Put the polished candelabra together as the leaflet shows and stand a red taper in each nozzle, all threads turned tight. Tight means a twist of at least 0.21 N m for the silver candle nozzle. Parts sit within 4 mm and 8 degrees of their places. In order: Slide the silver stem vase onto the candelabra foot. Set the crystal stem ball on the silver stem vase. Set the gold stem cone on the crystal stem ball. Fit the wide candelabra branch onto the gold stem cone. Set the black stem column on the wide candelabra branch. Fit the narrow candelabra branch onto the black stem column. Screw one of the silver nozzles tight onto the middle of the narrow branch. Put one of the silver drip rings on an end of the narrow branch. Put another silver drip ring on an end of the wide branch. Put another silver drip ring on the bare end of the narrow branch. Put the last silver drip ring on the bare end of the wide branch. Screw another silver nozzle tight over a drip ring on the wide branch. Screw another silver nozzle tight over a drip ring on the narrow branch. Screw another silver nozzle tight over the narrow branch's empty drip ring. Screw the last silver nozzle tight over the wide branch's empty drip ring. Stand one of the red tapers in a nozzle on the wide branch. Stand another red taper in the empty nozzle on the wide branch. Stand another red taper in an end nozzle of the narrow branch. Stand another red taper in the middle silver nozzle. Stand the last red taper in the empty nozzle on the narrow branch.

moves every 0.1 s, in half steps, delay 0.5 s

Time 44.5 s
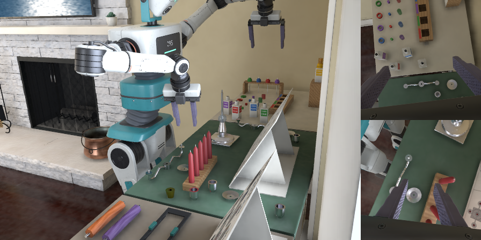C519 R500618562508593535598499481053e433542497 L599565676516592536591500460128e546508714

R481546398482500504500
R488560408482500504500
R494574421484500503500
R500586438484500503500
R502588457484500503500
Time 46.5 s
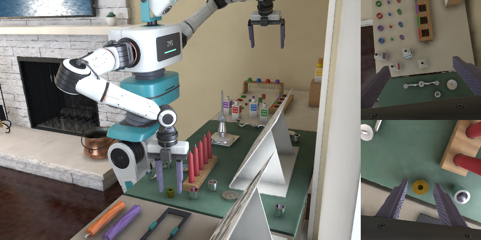C519 R486658509500600500598500482053e421553499 L599565676516592536591500460128e546508714

hold
hold
hold
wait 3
R500480500500500500490
R500458504500498500500
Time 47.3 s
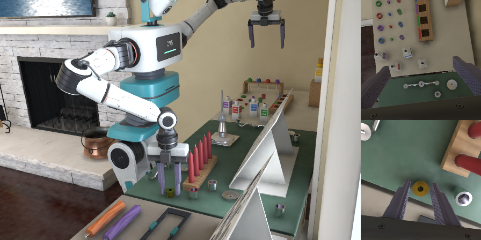C519 R486659509500600500598500482031e422554498 L599565676516592536591500460128e546508714

R499448522500494500500
R500444542500488500500
R503438563501484502500
R509434575501482502500
R515434584501482502500
R520438585502480499500
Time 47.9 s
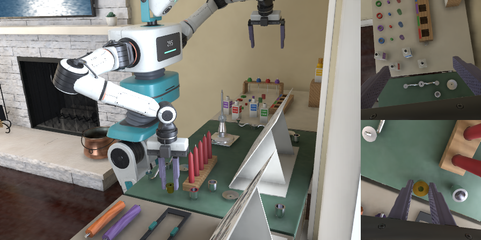C519 R486653510500600500599500483031e420553499 L599565676516592536591500460128e546508714

R525442586502480499500
R528444587503482501500e581464493
R532446587501482502500e596458497
R535450588500480500500e602462505
R537452589502480499500e605460517
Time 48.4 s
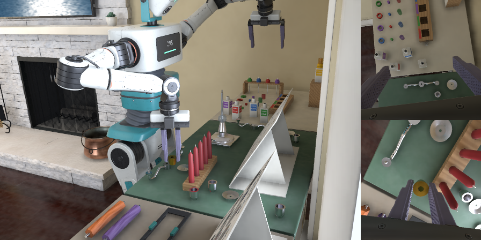C519 R488635529500600499600500499030e421551499 L599565676516592536591500460128e546508714

R540454589502480499500
R544456588502480499500
R545458587503482501500
R548460588502482499500e594462555
R548462588502480499500e591466566
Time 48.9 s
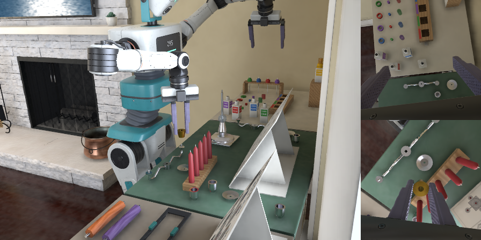C519 R497620553500600499598500518030e445542498 L599565676516592536591500460128e546508714

R551464589502480499500e583472567
R553466588502480499500
R554468587502480499500
R556470586502482499500
R558472585501484497500
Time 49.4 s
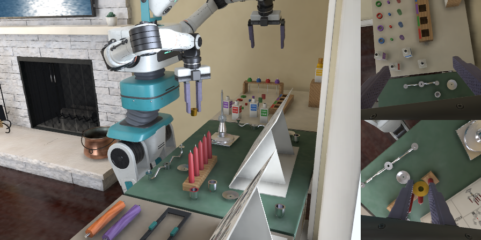C519 R509608577500600499593501536030e475531509 L599565676516592536591500460128e546508714

R558476585501486497500
R559480583e541492587
R556484577e533492584
R547490562
R535498541
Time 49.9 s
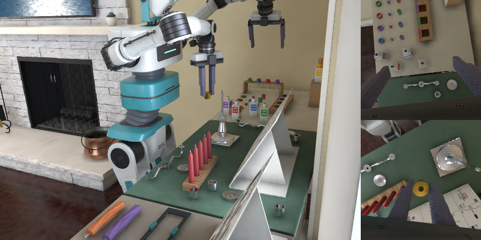C519 R524599602499600500585501552030e496525530 L599565676516592536591500460128e546507714

R517502518
R506502504
hold
R499500498500498500500
hold
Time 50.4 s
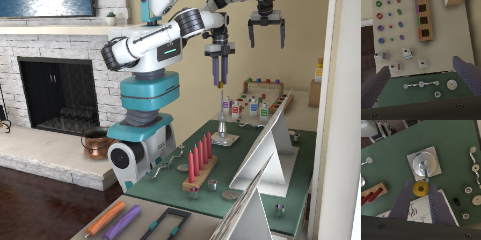C519 R539595622499600499583501556030e507524553 L599565676516592536591500460128e546508714

hold
R500506500
R501514502
R501518502
R500518500
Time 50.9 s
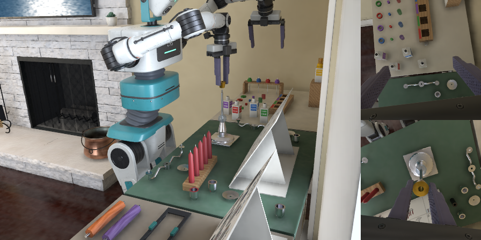C519 R540595624500600500582500557030e508525556 L599565676516592536591500460128e546508714

R500518500
R500518500
R500520500
R500524500
R500536500
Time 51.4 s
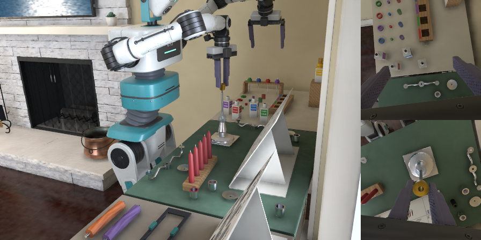C519 R540598624500600500582500557030e509526556 L599565676516592536591500460128e546508714

R500548500
R500554500
R500558500
R500558500
R500558500
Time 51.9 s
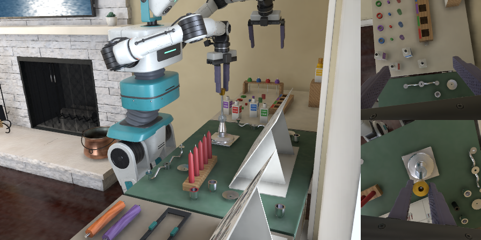C519 R540604624500600500582500557030e510529556 L599565676516592536591500460128e546508714

R500550500
R502538499
R500520500
hold
hold
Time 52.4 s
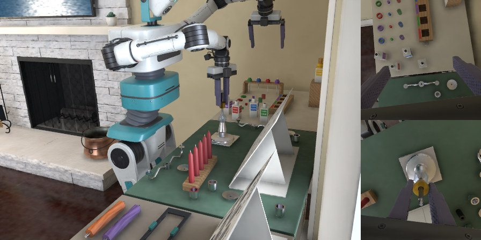C519 R540620624500600500582500557030e512536556 L599565676516592536591500460128e546508714

R500500500500500500515
hold
hold
hold
hold
hold
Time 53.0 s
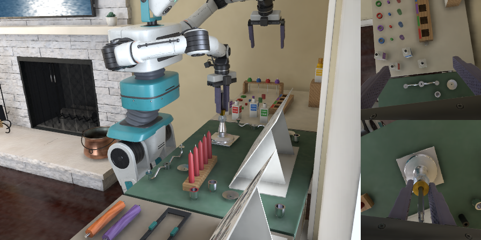C519 R540627624500600500582500557030e513541557 L599565676516592536591500460128e546508714

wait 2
R500476500500502500497
R500446500501502502500
R500420500504506503500
R500404500507512506500e485456483
R499396498509514505500e483452482
R495400494509512505500e482458480
